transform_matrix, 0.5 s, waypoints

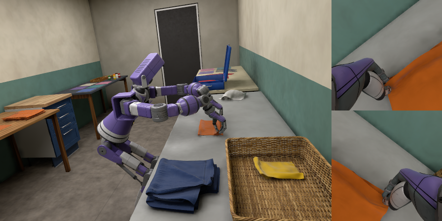R 671 -187 26, -11 0 -99, 99 -1 -11, 0, tips 14 44 122, 21 56 125, 4 57 125, -13 56 121. L 658 59 27, -11 0 -99, -99 0 11, 0, tips 16 -44 122, 21 -57 125, 4 -55 124, -13 -53 122. Base. Camera 693 -1604 608, -23 93 -28, 97 20 -12
right matrix: 0.007 0.994 -0.112 0.671 1.000 -0.007 -0.001 -0.187 -0.002 -0.112 -0.994 0.026; gripper: 0.000; thumb: 0.014 0.044 0.122; index: 0.021 0.056 0.125; middle: 0.004 0.057 0.125; ring: -0.013 0.056 0.121
left matrix: -0.004 -0.994 -0.107 0.658 -1.000 0.003 0.003 0.059 -0.003 0.107 -0.994 0.027; gripper: 0.000; thumb: 0.016 -0.044 0.122; index: 0.021 -0.057 0.125; middle: 0.004 -0.055 0.124; ring: -0.013 -0.053 0.122
base: 0.000 0.000 0.000

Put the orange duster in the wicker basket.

right matrix: 0.006 0.994 -0.111 0.677 1.000 -0.006 -0.001 -0.187 -0.001 -0.111 -0.994 0.026; gripper: 0.020; thumb: 0.015 0.030 0.124; index: 0.021 0.065 0.125; middle: 0.004 0.064 0.125; ring: -0.013 0.064 0.121
left matrix: -0.003 -0.996 -0.093 0.664 -1.000 0.004 -0.001 0.058 0.001 0.093 -0.996 0.027; gripper: 0.019; thumb: 0.015 -0.030 0.125; index: 0.021 -0.063 0.125; middle: 0.004 -0.063 0.125; ring: -0.013 -0.064 0.122
base: 0.001 0.000 0.000
